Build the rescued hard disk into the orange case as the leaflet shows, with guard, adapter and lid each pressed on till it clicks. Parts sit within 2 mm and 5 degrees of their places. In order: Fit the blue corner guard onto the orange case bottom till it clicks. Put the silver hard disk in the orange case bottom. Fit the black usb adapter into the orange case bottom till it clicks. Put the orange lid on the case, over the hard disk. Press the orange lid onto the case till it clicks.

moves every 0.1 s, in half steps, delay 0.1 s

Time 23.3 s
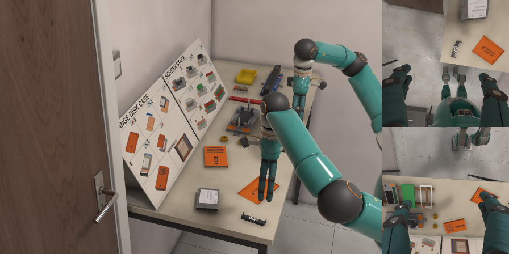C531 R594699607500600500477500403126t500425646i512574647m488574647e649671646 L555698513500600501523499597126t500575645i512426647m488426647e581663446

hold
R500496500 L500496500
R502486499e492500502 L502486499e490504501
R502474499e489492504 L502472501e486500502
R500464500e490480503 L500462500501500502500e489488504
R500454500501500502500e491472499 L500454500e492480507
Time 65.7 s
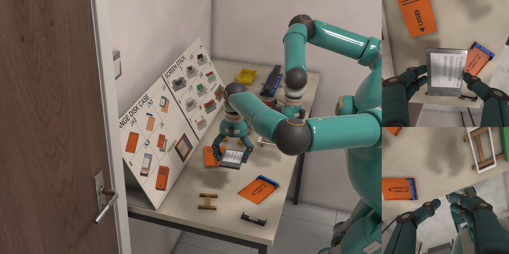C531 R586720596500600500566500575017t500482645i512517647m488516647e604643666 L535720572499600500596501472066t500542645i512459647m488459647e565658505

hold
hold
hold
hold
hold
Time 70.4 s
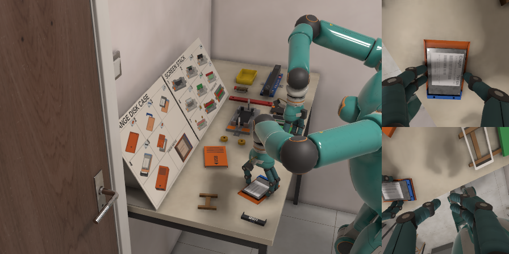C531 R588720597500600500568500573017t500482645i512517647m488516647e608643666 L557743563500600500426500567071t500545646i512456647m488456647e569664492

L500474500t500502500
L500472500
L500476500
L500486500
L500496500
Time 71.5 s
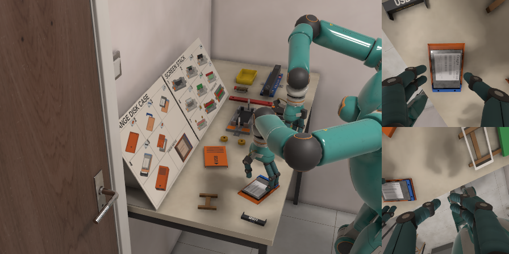C531 R588720597500600500569500573017t500482645i512517647m488516647e608643666 L557736561500600499433500574067t500542646i512458647m488458647e570661490

L485496436502580499500t500489500i500512500m500512500e536478453
L484498427500586500500t500488500i500512500m500512500
L485500423500590500500t500498499i500502499m500502499
L484504419502588499500t500494499i500506499m500506499
L482506422502576499500t500499500i500502500m500501500
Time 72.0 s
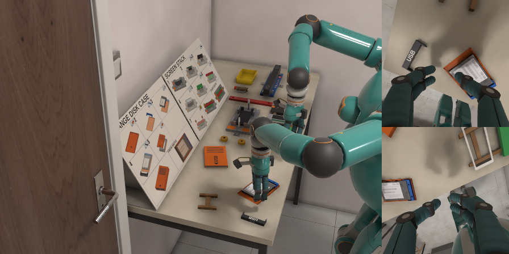C531 R588720597500600500568500573017t500482645i512517647m488516647e608643666 L553736543500600500500500600036t500527645i512473647m488473647e580656477

L485510431500560500500t500493499i500506499m500505499
L489512449500540500500t500498500i500502500m500502500
L491510465500520500500t500497500i500503500m500503500
L496506480500508500500t500493498i500506499m500506499
Lt500499500i500501500m500501500
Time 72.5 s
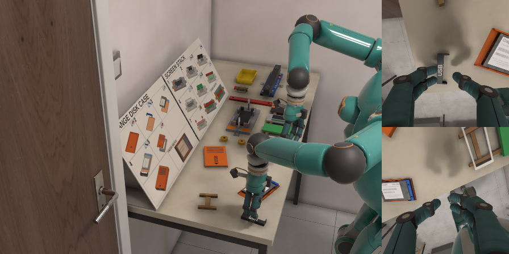C531 R588720597500600500569500573017t500482645i512517647m488516647e608643666 L549738527500600500546500589028t500522645i512477646m488477646e589654469

Lt500502501
Lm500498501
L498502501t500503501
L495508497
L494516494498498501500
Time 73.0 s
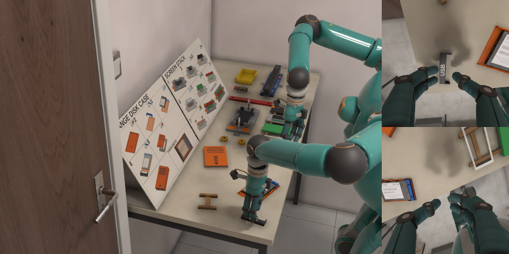C531 R588720597500600500569500573017t500482645i512517647m488516647e608643666 L549738526500600500547500588027t500522645i512479646m488478647e589654469

L496522495
L499526498
L500520500
L500514500
hold
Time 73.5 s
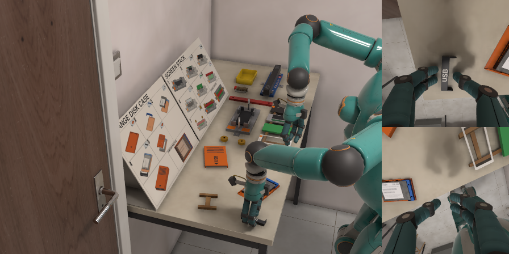C531 R588720597500600500569500573017t500482645i512517647m488516647e608643666 L548744525500600499546501589028t500523645i512479646m488478647e588656470

hold
hold
hold
Rt500496500i500503500m500504500 Lt500495500i500504500m500505500
hold
Rt500497500i500503500m500503500 Lm500505500
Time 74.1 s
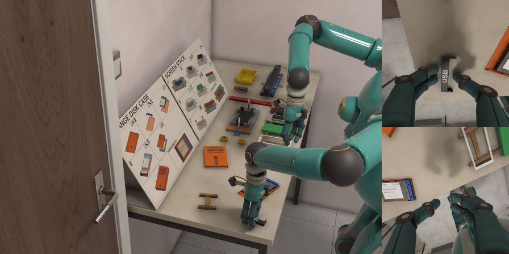C531 R588720597500600500569500573020t500481645i512518647m488518647e608643666 L548744525500600499546501589025t500522645i512480646m488479647e588656470

Lt500495500i500504500m500505500
Lt500495500i500504500m500505500
Lt500495500m500505500
Lt500495500i500504500m500505500
Lt500495500i500504501m500505500
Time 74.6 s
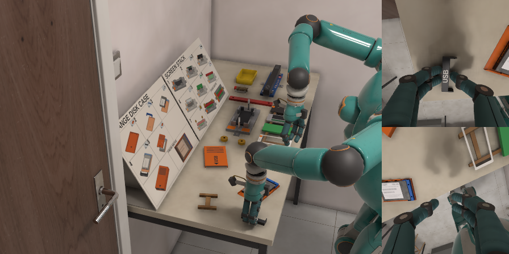C531 R588720597500600500568500573024t500479645i512520647m488520647e608643666 L548744525500600500547500589014t500517646i512486646m488486647e588656470

Lt500497500m500505500
Lt500497499i500501500m500502500
Lt500493497i500503498m500504498
Lt500488495i500506497m500507497
R494502495499500502500 L499504496t500487495i500507497m500508497
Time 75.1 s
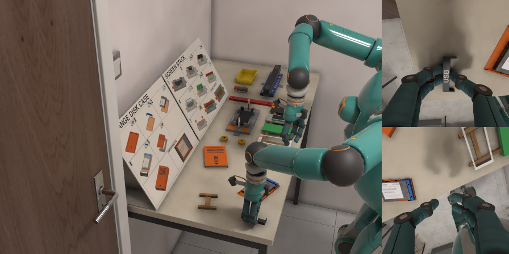C531 R588720597500600500569500573024t500479645i512520647m488520647e608643666 L548744525500600500546500589010t500516646i512488647m488489647e588656470

R488508487495500506500 L499500496i500508497m500508497
R477520474488500510500 L500488500
R465530461482500516500 L499468509
R456538451477498520500 L493456531500508500500
R449544444474498523500 L485458561500522500500e466498531
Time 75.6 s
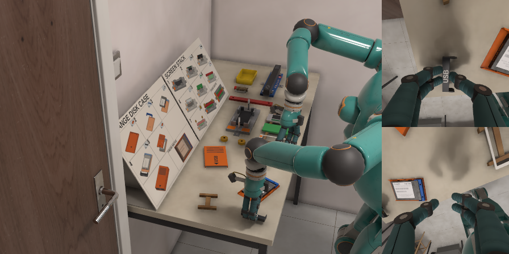C531 R581725590491599490568514572024t500479645i512520647m488520647e607646665 L547740526500600499547501588009t500514645i512488646m488489647e588655469

R447544443472500525500 L480478579499530498500e446510550
R453540448475500522500 L479504582499530498500e444520555
R462532457481498519500 L483520568500524500500
R474522468485498513500 L490522543501514502500
R485514484490500509500 L496518522
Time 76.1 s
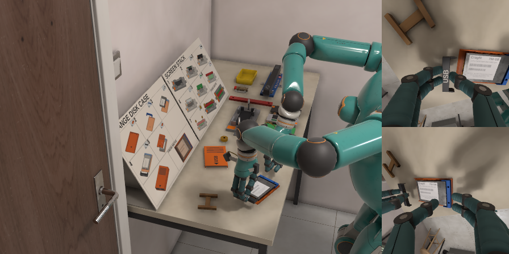C531 R569734577473592471562539568024t500479645i512520647m488520647e604658662 L543737545501600499566500576009t500514645i512488646m488489647e576658481

R494506494 L499508509
hold
hold
hold
R501504502 L502504499500502500500
R502508501 L502508501498504501500
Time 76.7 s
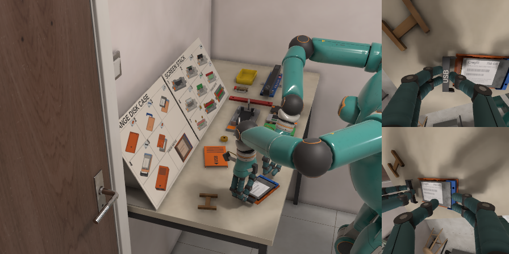C531 R567736574470589467560545566024t500479645i512520647m488520647e604661662 L543740548500600499567501574009t500514645i512488646m488489647e574660484

R502512501 L504512505496506501500
R502514501 L504512505
R502516501501502498500 L502512501499502502500
R501514498 L500512500
R499510496500500500500 L500510500
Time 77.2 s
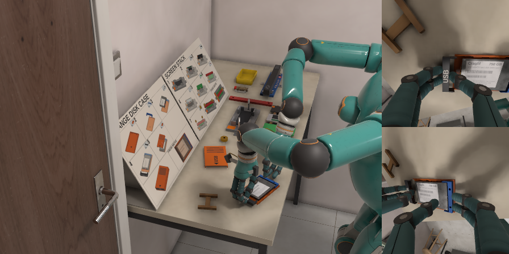C531 R568739575470590468561544566024t500479645i512520647m488520647e604663662 L543742548499600497570503572009t500514645i512488646m488489647e574661485

R497506497 L500508500
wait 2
L500502500
hold
Lt500492497i500506497m500507497
Lt500497499i500502499m500502499
L498502499t500501500i500499500m500499500
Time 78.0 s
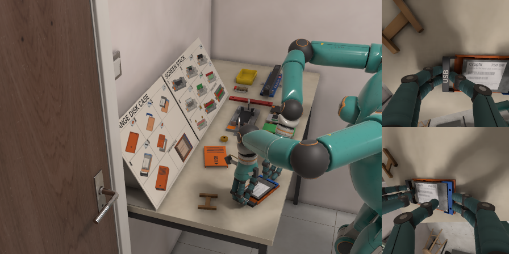C531 R567741574470590468561544566024t500479645i512520647m488520647e603664661 L543744548498600498570503572009t500514645i512487646m488488647e573662485

Lt500502500i500498500m500498500
L498502499501500498500t500504500i500497500m500497500
L499500498506496494500t500505500i500496500m500496500
L499496496515492487500t500507500i500495500m500492499
L496496493526494475500t500507500m500492499
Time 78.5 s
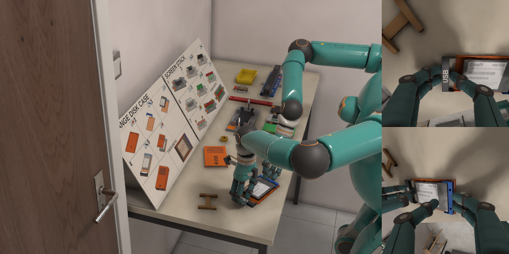C531 R567741574470590468561544566024t500479645i512520647m488520647e603664661 L543744548501600500569500572016t500517645i512484646m488485647e574662484

L494494494536498468500t500502500m500496500
L494494494539500465500m500499500
L494494494536500468500t500498500m500501500
L501496504523500480500m500501500
L510498514
